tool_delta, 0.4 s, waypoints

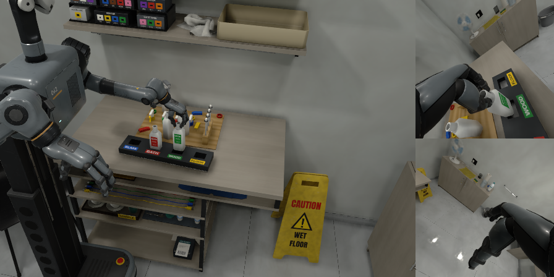R -269 616 630, 0 100 0, 99 0 -16, 96, tips 17 -13 122, 29 106 123, 6 107 125, -18 107 121. L -105 1020 1441, 3 100 1, -100 3 4, 15, tips 16 -30 123, 25 -61 125, 6 -62 124, -14 -42 56. Base. Camera 2051, 2 61 79, 100 -4 0

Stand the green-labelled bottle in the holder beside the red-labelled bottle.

R500500500 L504501503500501503485t503480494i499510497m500509496r500500501 B500500500
